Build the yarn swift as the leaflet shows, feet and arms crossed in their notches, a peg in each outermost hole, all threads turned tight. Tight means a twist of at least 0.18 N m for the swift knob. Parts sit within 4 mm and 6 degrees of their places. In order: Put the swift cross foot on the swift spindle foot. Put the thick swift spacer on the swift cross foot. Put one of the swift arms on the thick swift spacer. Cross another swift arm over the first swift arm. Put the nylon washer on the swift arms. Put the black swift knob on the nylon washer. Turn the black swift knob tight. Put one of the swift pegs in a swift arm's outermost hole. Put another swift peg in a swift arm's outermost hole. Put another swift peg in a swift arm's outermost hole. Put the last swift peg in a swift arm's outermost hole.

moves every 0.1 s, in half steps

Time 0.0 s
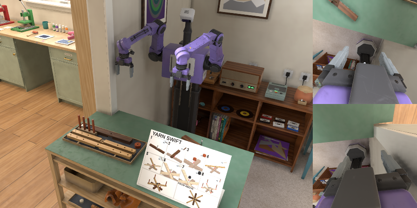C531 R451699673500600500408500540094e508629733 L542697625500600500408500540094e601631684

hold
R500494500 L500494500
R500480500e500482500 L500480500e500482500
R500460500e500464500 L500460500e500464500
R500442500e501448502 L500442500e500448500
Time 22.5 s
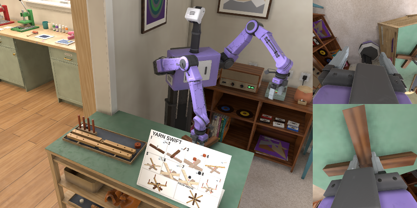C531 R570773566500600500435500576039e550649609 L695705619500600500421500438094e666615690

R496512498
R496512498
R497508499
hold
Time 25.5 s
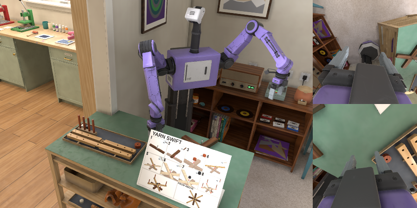C531 R502757572501600500417500444058e487631614 L694705619500600500421500438094e666615690

R355504519501410502500
R385516517499428503500
R416532513499448503500
R446538508499468503500
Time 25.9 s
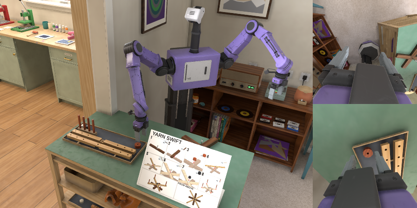C531 R482759574501600500450500414058e469636623 L694705619500600500421500438094e666615690

R472538504
R488526500
R496516500501498502500
R498508501
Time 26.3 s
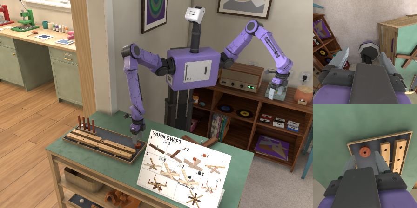C531 R478764575500600500456500410058e467640622 L694705619500600500421500438094e666615690

hold
hold
hold
R500512500
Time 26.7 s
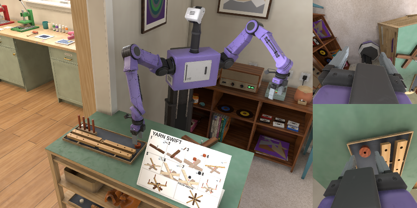C531 R478764575500600500456500410058e467640621 L694705619500600500421500438094e666615690

R500524500498500501500
R500538500
R502542499e497530481
R502540499e494530483
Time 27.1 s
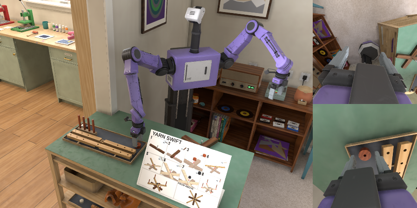C531 R478770575499600500456500410058e468643618 L694705619500600500421500438094e666615690

R500536500e494528487
R500526500e500518488
R498518501e499514491
Re500506496
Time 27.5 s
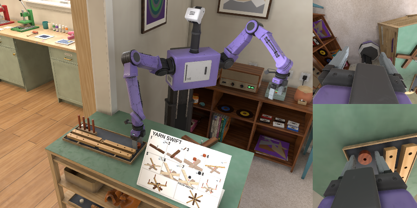C531 R478774575499600500456499410058e467647616 L694705619500600500421500438094e666616690

R500504500
hold
hold
hold
R500500500500500500470
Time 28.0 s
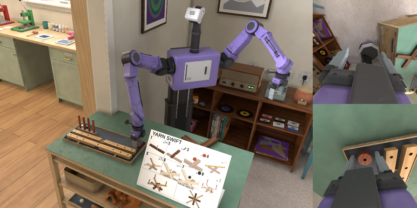C531 R478775575499600500456499410058e467647616 L694705619500600500421500438094e666615690

hold
hold
hold
R503486501
R503462501
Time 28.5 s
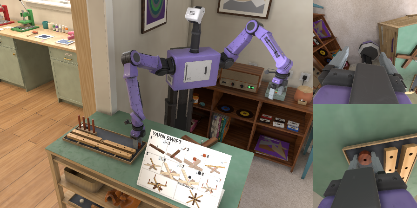C531 R478774575499600500456500410038e467647616 L694705619500600500421500438094e666615690

R527436497502498499500
R562420493502496499500
R604420488502492499500
R634432483500490500500
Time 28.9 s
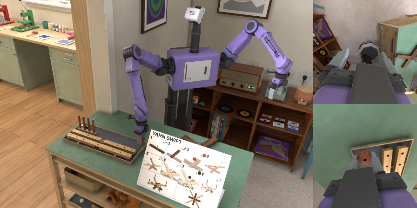C531 R486763574500600500458500409038e471639619 L694705619500600500421500438094e666615690

R650446482500488500500
R657456482500488500500
R660460486502488499500e582478469
R660462486502490499500e580484470
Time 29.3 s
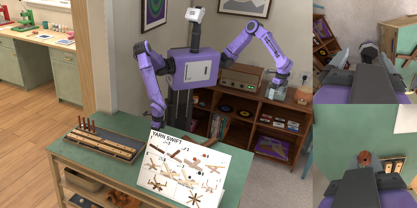C531 R510755571499600500464499407038e485632614 L695705619500600500421500438094e666615690

R660464490501490497500
R661466492501488497500
R662470496499488498500
R664470500499488498500
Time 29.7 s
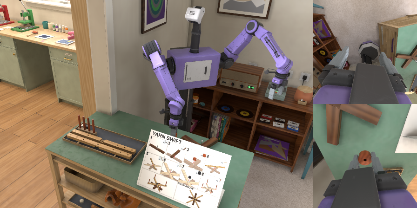C531 R536749570499600500469500405038e499631610 L694705619500600500421500438094e666615690

R663472503499488498500
R664474504501488497500
R655484505501490497500e590518485
R639498506501490497500e583528485
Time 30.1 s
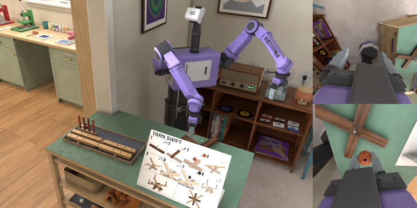C531 R562745571499600500476500403038e516631608 L694705619500600500421500438094e666615690

R608518505e570534484
R568540502e555536482
R533548500499498498500e536534482
R511546498
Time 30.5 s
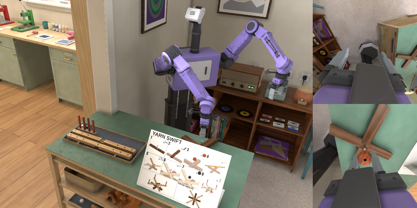C531 R576750572500600501479500402038e526637605 L695705619500600500421500438094e666615690

R502532499
R499518498
hold
hold
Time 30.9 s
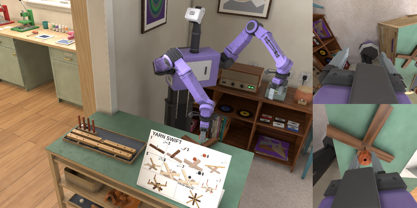C531 R576754571500600500479500402038e527639604 L694705619500600500421500438094e666615690

hold
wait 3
R500502500
R498504501
R498506501
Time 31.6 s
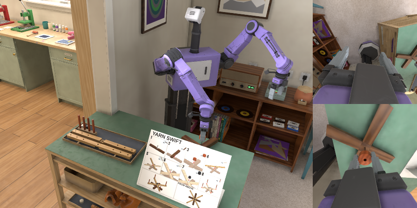C531 R576754571500600500479500402038e527639604 L694705619500600500421500438094e666615690

R498508501
R498508501
R498508501
R500508500
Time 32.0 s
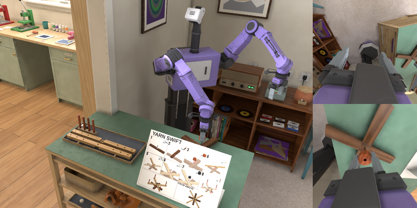C531 R576756571500600500479500402038e528640603 L694705619500600500421500438094e666615690

R504506502
R504504500
R501502497
R497504495
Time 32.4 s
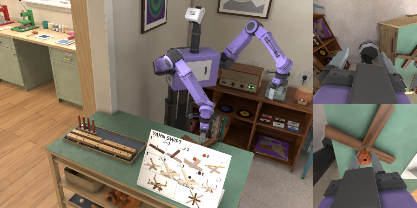C531 R577757571500600500479500402038e528641603 L694705619500600500421500438094e666615690

R497506499
R498510501
R499512503
R498514501
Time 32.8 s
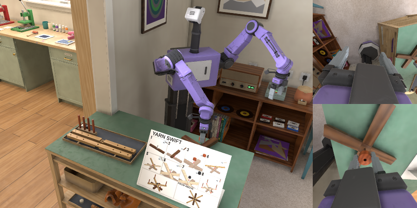C531 R576758571500600500479500402038e528641603 L694705619500600500421500438094e666615690

R500512500
R498512501
R498512504
R498512501
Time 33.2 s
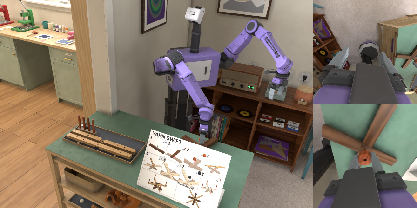C531 R576760571500600500479500402038e529642602 L694705619500600500421500438094e666615690

R503508498
R504504495
R501502497
R494500502
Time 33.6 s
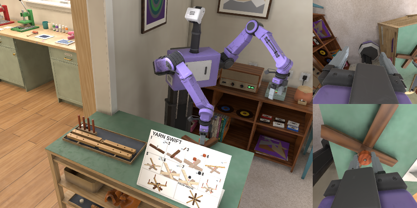C531 R576761571500600500479500402038e530643602 L694705619500600500421500438094e666615690

R495500503
R502500503
R507502503
R503506501
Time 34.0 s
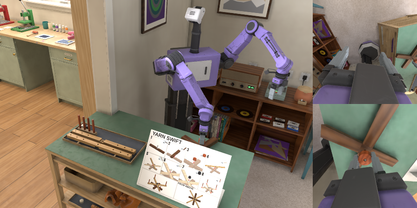C531 R576761572500600500479500402038e530643602 L694705619500600500421500438094e666615690

R499510498
R499514498
R499516498
R500516500
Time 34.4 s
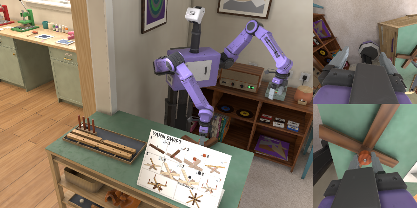C531 R576763571500600500479500402038e530644602 L694705619500600500421500438094e666615690

R498516501
R498514501
R500514500
R500514500
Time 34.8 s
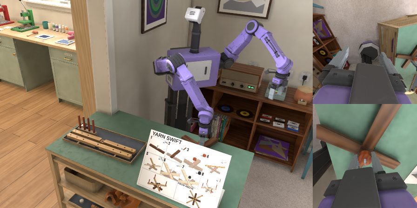C531 R576765571500600500479500402038e531646601 L694705619500600500421500438094e666615690

R500516500
R500516500
R500516500
R500514500
